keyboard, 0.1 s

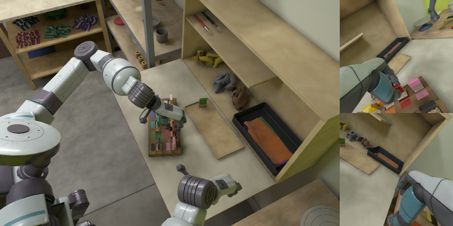R 167 939 339, 0 100 0, 90 0 43, 74, tips 21 10 153, 30 105 154, 5 106 155. L 13 998 674, 5 100 1, -100 5 -7, 8, tips 21 -44 153, 30 -71 155, 6 -73 154. Base. Camera 1088, 0 80 61, 100 0 0

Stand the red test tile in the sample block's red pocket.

L> x8
